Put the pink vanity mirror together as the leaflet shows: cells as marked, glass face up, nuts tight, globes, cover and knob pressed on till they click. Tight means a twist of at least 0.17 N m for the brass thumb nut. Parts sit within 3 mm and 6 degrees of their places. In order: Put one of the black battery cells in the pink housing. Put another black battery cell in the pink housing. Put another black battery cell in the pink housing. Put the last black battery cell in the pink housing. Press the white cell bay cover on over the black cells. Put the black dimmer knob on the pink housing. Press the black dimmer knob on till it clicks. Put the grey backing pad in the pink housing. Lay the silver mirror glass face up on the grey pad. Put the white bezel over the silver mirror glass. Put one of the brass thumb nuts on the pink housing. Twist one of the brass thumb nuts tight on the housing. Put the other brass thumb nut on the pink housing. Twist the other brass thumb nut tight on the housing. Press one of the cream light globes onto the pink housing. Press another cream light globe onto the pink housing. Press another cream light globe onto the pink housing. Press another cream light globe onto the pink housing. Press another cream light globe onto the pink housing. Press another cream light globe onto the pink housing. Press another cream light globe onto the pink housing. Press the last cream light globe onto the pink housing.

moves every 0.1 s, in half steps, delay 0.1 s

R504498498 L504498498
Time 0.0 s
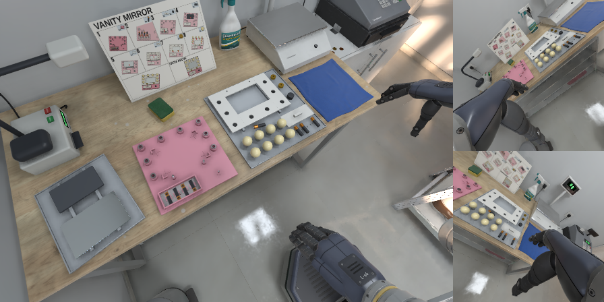C564 R620612332500600500454500589096t515488623i521606624m504606625r487607622l472604602e632610252 L555620248500600500546500411096t515512623i521394624m504394625r487393622l472396602e548629181

R504494498 L504492498
R504480498e501480502 L502478499e500480500
R502462499e500464500 L502464499e502466499
R504454500e501456502 L504454498e500458500
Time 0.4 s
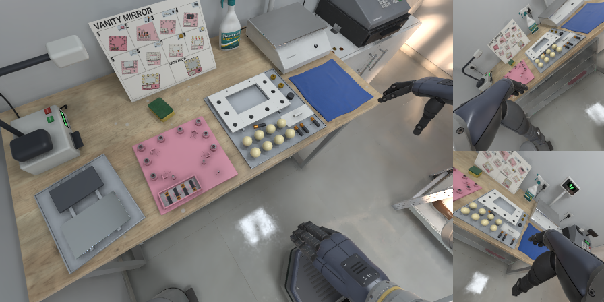C564 R619608332500600500454500589096t515488623i521606624m504606625r487607622l472604602e632608252 L555616248500600500546500411096t515512623i521394624m504394625r487393622l472396602e548627181

R504456498e501458502 L506454498e498458501
R504462498e500462500 L504462500e503466501
R504480498e501478497 L503480501e504482500
hold
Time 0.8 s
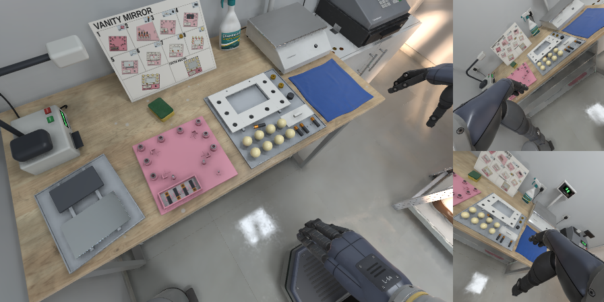C564 R620600332500600500454500589096t515488623i521606624m504606625r487607622l472604602e632598252 L555608248500600500546500411096t515512623i521394624m504394625r487393622l472396602e548618181

R502500499
hold
hold
hold
hold
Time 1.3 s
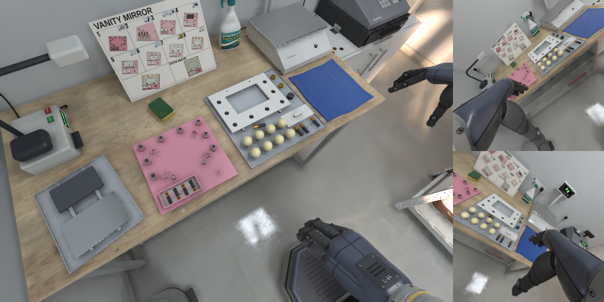C564 R619600332500600500454500589096t515488623i521606624m504606625r487607622l472604602e632598252 L555608248500600500546500411096t515512623i521394624m504394625r487393622l472396602e548617181

L503502497
L503508492497500499500
L502514490494498496500
L501520487493498494500e510508483
L502526484492498492500e516510476
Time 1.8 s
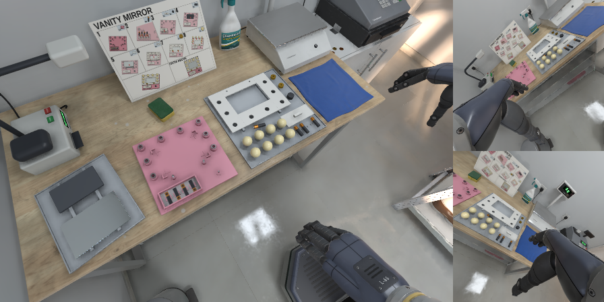C564 R620600332500600500454500589096t515488623i521606624m504606625r487607622l472604602e632598252 L555610247502600498546497411096t515512623i521394624m504394625r487393622l472396602e549618180

L504532479492498491500e519514474
L505536476492498491500e525518472
L509542475490498487500e527518471
L512546471487498486500e531520470
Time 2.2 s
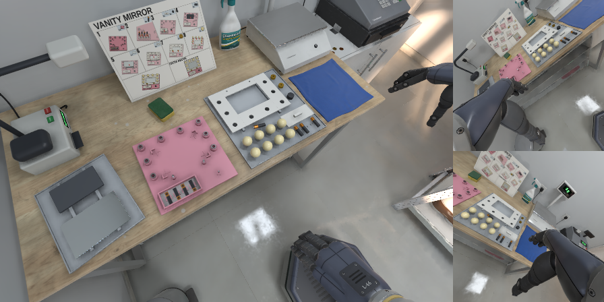C564 R619600332500600500454500589096t515488623i521606624m504606625r487607622l472604602e632598252 L555617242509599492547488413096t515512623i521394624m504394625r487393622l472396602e554622174

L515550468488498483500e536522467
L519552468490498481500e542524467
L525556467490498481500e547526467
L532556467491500478500e552526469
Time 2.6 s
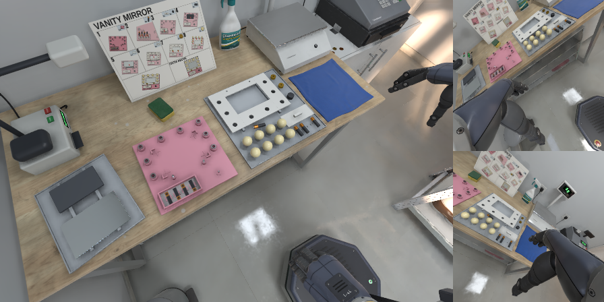C564 R619600332500600500454500589096t515488623i521606624m504606625r487607622l472604602e632598252 L558628235522596483546474415096t515512623i521394624m504394625r487393622l472396602e562627166

L539556468492500475500e555528470
L544556470495500474500e561528474
L551554476497502473500e565530479
L558550482501504471500e567530484
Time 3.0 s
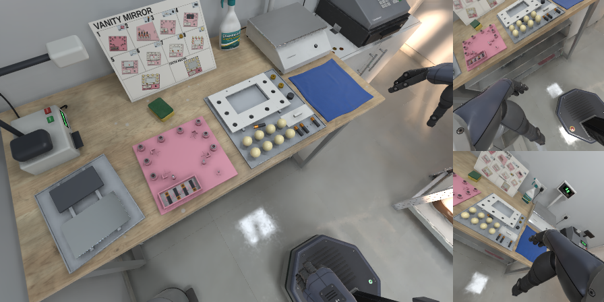C564 R619600332500600500454500589096t515488623i521606624m504606625r487607622l472604602e632598252 L566641228540589478540461417096t515512623i521394624m504394625r487393622l472396602e575633160

L564546488503504471500e570530490
L568542497506504469500e571530498
L570534507511504469500e573530504
L572526515516504471500e573530512
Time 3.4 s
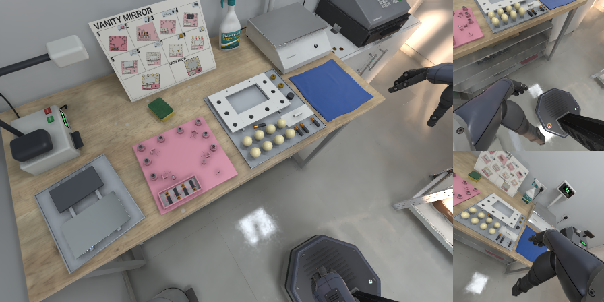C564 R620600332500600500454500589096t515488623i521606624m504606625r487607622l472604602e632598252 L581652225559578478527455415096t515512623i521394624m504394625r487393622l472396602e591640157

L571518524519506474500e571530520
L569510534524506475500e567530530
L565500544527506477500e562530539
L559490551531508480500e557528547
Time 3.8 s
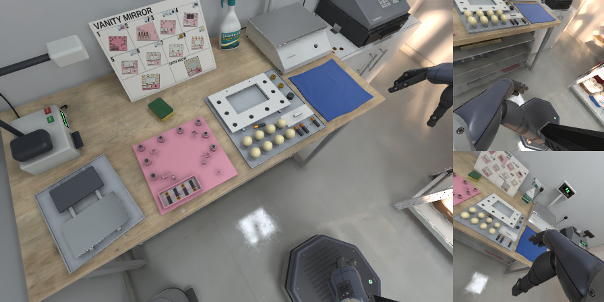C564 R620600332500600500454500589096t515488623i521606624m504606625r487607622l472604602e632598252 L597656231574566485514464408096t515512623i521394624m504394625r487393622l472396602e607647162

L552480556535508485500e551526554
L543474560537508489500e542526558
L536466563538508492500e532524565
L527458564540508498500e524522566
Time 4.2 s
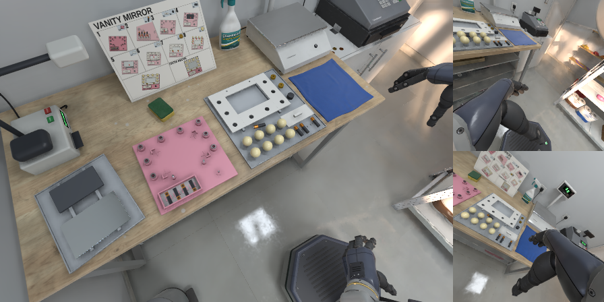C564 R620600332500600500454500589096t515488623i521606624m504606625r487607622l472604602e632598252 L608652244581559496505487401096t515512623i521394624m504394625r487393622l472396602e619653173

L516454563540506502500e511518567
L508450560540506507500e500516567
L501448554538508512500e489514566
R504498498 L494450548538508517500e478510561
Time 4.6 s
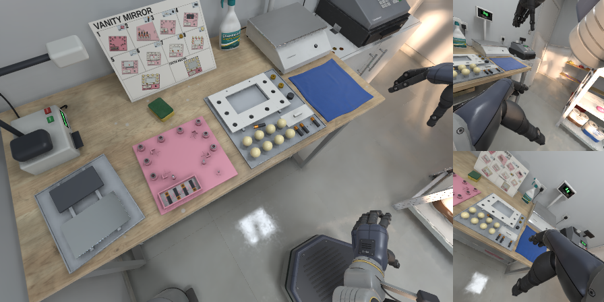C564 R620600332500600500454500589096t515488623i521606624m504606625r487607622l472604602e632598252 L612642259581558510499518402096t515512623i521394624m504394625r487393622l472396602e622657188

L490450543536508519500
L486452539532506523500
L483456531529506527500e455502543
L480462524525508528500e446500532
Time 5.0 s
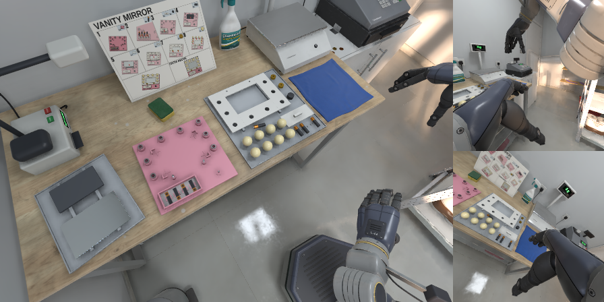C564 R620600332500600500454500589096t515488623i521606624m504606625r487607622l472604602e632598252 L609632269572566521488542410096t515512623i521394624m504394625r487393622l472396602e615659201

L476468519524508531500e437498525
L478476514519508533500e436494514
L477482508514506533500e437490505
L475488502510506533500e438488498
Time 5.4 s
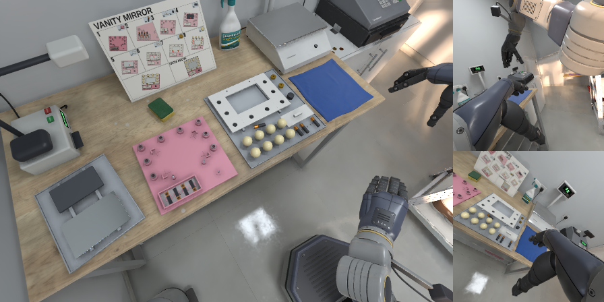C564 R620600332500600500454500589096t515488623i521606624m504606625r487607622l472604602e632598252 L603625274557577530471552420096t515512623i521394624m504394625r487393622l472396602e602658207

L474496500505506533500e437486490
L474504496502506530500e440484482
L474510489499506529500e443484474
L472514486497506528500e447480468
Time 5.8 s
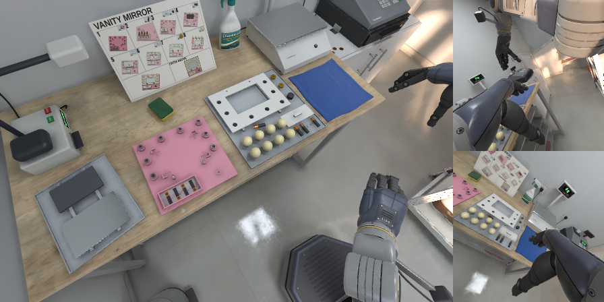C564 R620600332500600500454500589096t515488623i521606624m504606625r487607622l472604602e632598252 L596625275538587531455547424096t515512623i521394624m504394625r487393622l472396602e589655205

L473518483494506527500e452478464
L476522480490504524500e458478462
L477526477489504520500e462478457
L476526475488504518500e466476456
